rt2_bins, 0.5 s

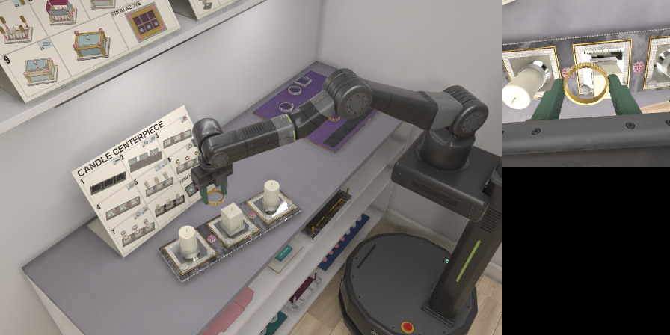R 502 621 157, 0 0 -100, -24 -97 0, 54. Base. Camera -160 1236 1107, 47 -56 -68, -77 -64 -1

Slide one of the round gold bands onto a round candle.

0 127 135 125 128 128 128 153 128 128 128
